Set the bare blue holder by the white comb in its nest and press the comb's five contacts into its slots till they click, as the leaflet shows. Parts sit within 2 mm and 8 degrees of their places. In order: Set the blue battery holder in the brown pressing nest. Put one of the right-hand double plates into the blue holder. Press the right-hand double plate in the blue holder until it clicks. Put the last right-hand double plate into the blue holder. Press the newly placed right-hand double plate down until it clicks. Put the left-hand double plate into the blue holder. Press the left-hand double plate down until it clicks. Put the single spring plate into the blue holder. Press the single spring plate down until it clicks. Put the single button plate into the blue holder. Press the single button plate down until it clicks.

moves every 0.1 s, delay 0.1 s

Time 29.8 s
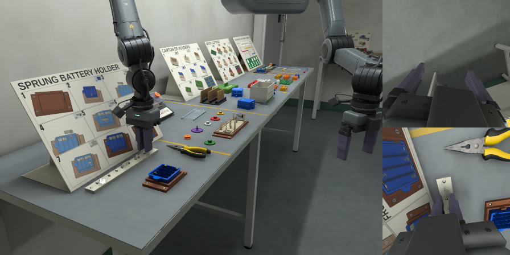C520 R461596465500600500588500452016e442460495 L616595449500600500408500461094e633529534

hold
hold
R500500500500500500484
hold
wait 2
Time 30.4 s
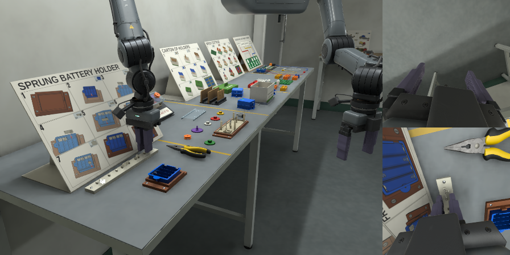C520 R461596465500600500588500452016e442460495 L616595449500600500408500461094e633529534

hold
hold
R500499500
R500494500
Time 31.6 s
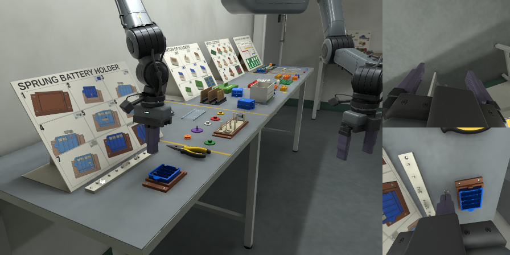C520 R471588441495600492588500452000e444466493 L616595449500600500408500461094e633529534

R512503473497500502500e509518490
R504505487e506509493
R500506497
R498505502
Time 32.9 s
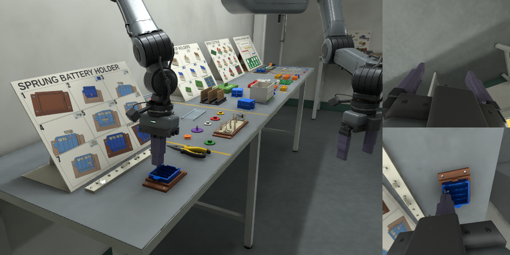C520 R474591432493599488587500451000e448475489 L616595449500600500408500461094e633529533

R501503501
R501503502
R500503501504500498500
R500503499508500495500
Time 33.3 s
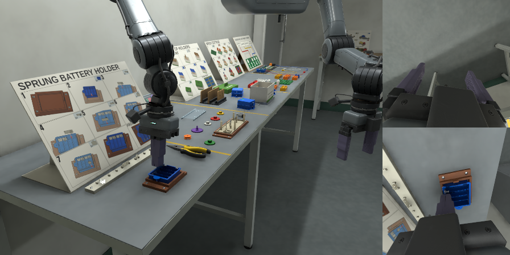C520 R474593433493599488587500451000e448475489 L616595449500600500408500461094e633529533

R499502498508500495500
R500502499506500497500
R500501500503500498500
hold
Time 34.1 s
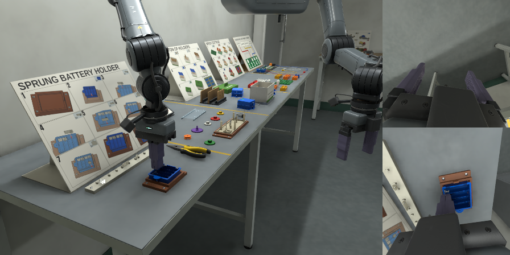C520 R474594433500600499587499451000e450479486 L616595449500600500408500461094e633529534

hold
hold
hold
R500500500499502500523
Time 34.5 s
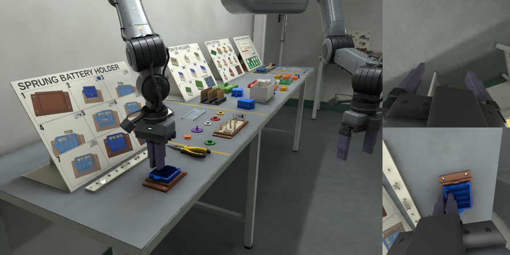C520 R474594433500600500587500452014e451479486 L616595449500600500408500461094e633529533

R501498499499511500500
R501497498500522500500
R502498497501535500500
R504499497501546500500
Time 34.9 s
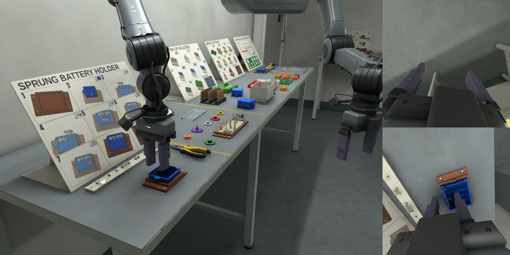C520 R475593432500600500578499437037e450479486 L616595450500600500408500461094e633529533

R504500498500550500500
R503500497500550500500
R504500497500551500500
R504500497500549500500
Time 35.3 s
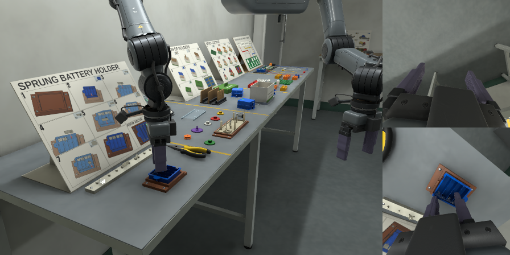C520 R476593431500600500515500401037e451481486 L616595450500600500408500461094e633529533

R502501497500540500500
R501502498501528500500
R501501499501515500500
R501500500500505500500
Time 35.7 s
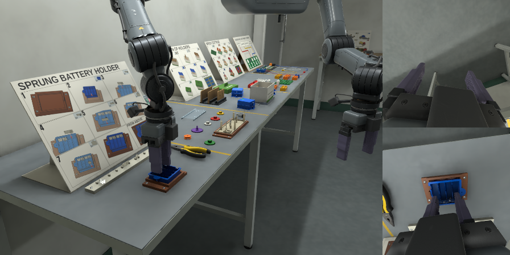C520 R477593430500600500455500411037e452484486 L616595450500600500408500461094e633529533

hold
hold
R500504500
R500508500500499500500
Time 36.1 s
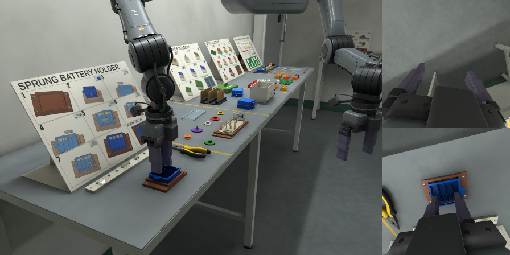C520 R477593430500600500451500413037e452484486 L616595449500600500408500461094e633529534

R500509501
R499509501
R499509502
R500511503
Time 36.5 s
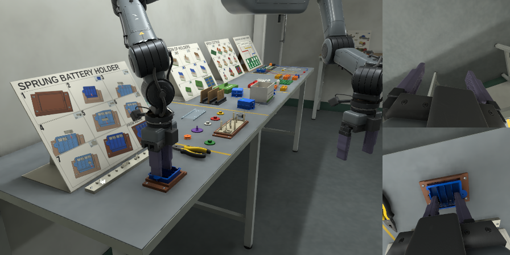C520 R477596430500600500452501412038e453486486 L616595449500600500408500461094e633529534

R500511503
hold
hold
R499501502
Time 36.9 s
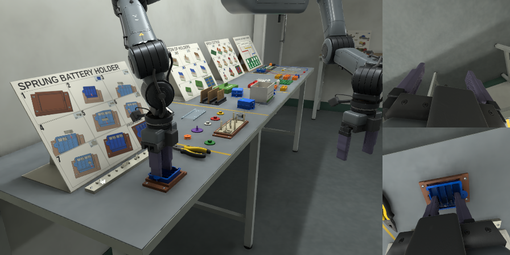C520 R477597430501600501452502412038e454487486 L616595449500600500408500461094e633529533

R499492501
R499486500 L500500501
R499483499499502500479
R494488502499511500500
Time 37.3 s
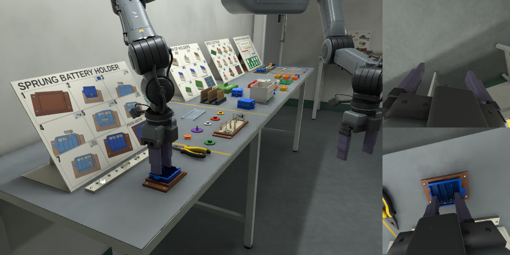C520 R477594430500600501452501412037e452484486 L616595450500600500408500461094e633529534

R488493508500522500500
R479495514500535500500
R473497517500546500500
R471498518500550500500
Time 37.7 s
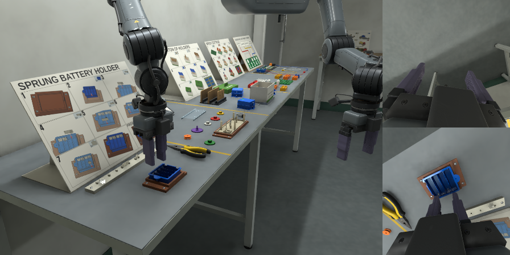C520 R472590433500600500426500433022e448478489 L616595449500600500408500461094e633529533

R471499519500550500500
R472501519500550499500
R472502518500549499500
R477503515500540500500
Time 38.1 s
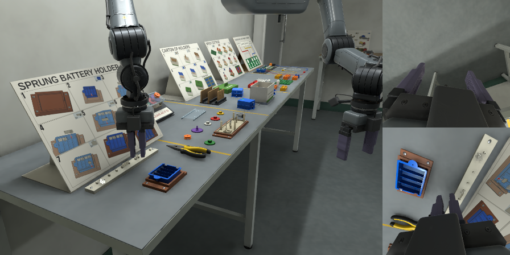C520 R459589442500600500400500504016e444468493 L616595449500600500408500461094e633529533

R484506510500528500500
R492509505500515500500
R498509502500505500500
R500506501
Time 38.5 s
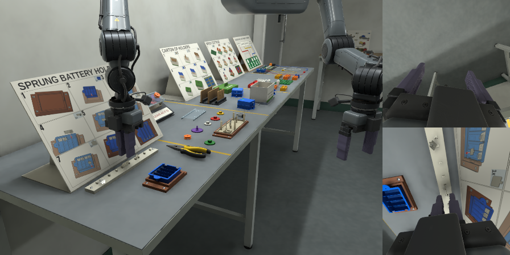C520 R451592446500600500412500547016e443465494 L616595449500600500408500461094e633529533

hold
hold
R500504500
R500508500
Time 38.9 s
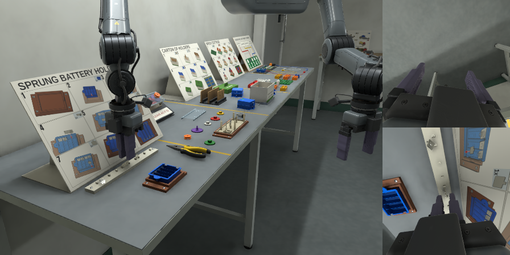C520 R451593447500600500412500548016e443466494 L616595449500600500408500461094e633529533

R500507500
R500504499500500500484
hold
R500501500
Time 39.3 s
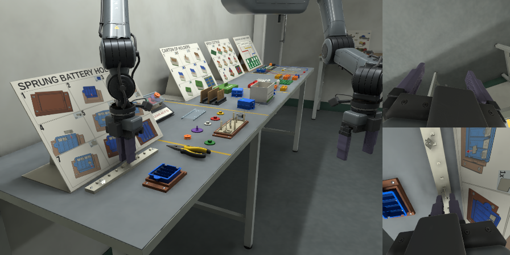C520 R451596446500600500412500548016e444469494 L616595449500600500408500461094e633529533

hold
hold
hold
R500499500
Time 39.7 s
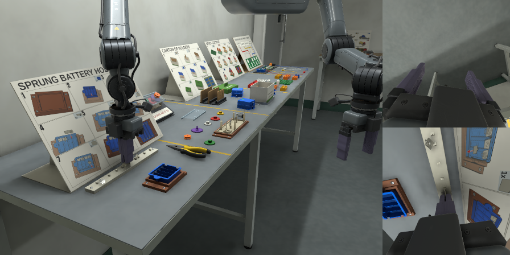C520 R451596446500600500412500548000e444469494 L616595449500600500408500461094e633529533

R500493500
R501488500500498500500
R504490497500489500500
R508493494501478500500
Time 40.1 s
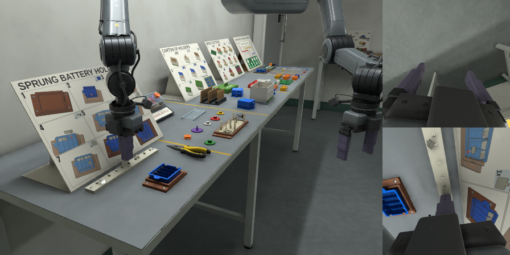C520 R452593446500600500411500545000e443466494 L616595449500600500408500461094e633529533

R513495492502465500500
R516495489502454500500
R517496488502450500500
R517496487502449501500
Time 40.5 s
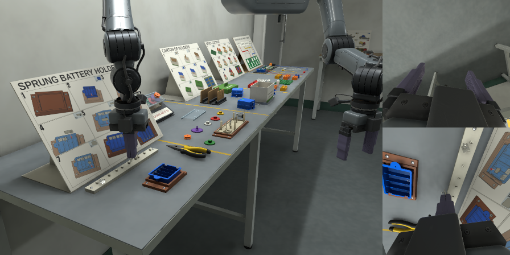C520 R458591442499600502401500488000e445471493 L616595449500600500408500461094e633529533

R517496488502449501500e507514491
R517497488502449501500e508513490
R517497487502449502500e508512491
R517498487501450503500
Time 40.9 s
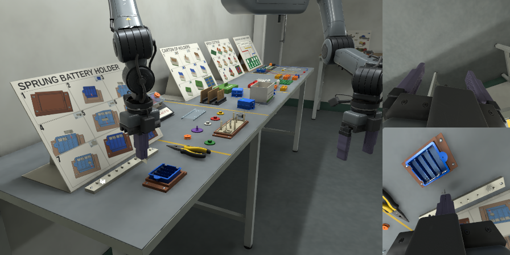C520 R464589437496600503431500427000e447475490 L616595449500600500408500461094e633529533

R517498487501450503500
R517498487501449502500
R517499486500449502500
R517499486499450502500
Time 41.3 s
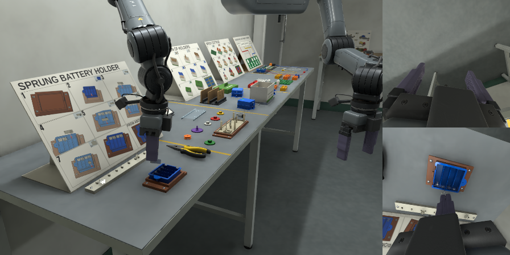C520 R472588431491600500503500400000e450479487 L616595449500600500408500461094e633529533

R517499486498450502500
R517500487498451502500
R515501489499460502500
R511503492499472501500
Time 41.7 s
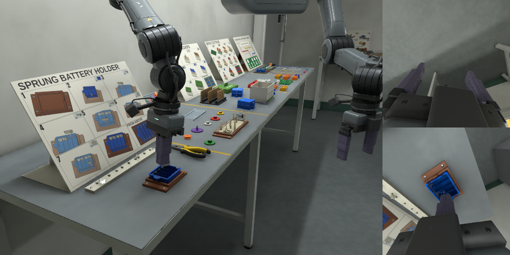C520 R479588425491599491572500430000e452480485 L616595449500600500408500461094e633529533

R507505496499485500500
R504506499
R502505500
R501502500500500500500
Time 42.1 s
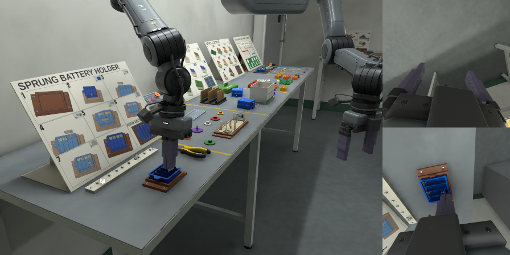C520 R483590423493599488588500452000e453482484 L616595449500600500408500461094e633529533

hold
hold
R500503500511500494500
R500507501522500488500
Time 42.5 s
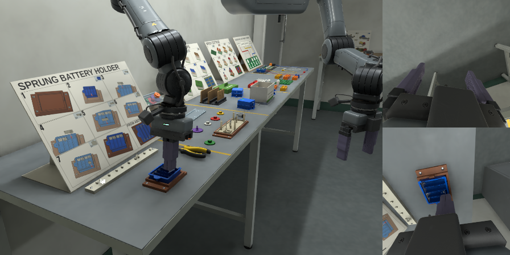C520 R483591423494599490588500452000e453483484 L616595450500600500408500461094e633529533

R503504499519500489500e527515477
R505501499509500495500e517505484
R502501500
R500503500
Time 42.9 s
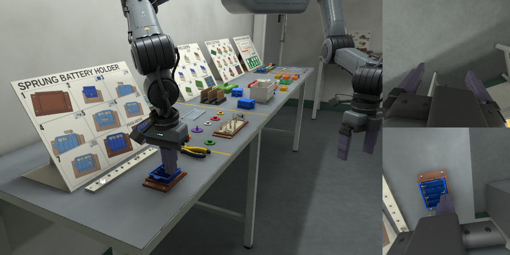C520 R484592423507599512588500452000e462488476 L616595449500600500408500461094e633529533

R499504500
R499505499
R499506500498500501500
R499506501493500504500
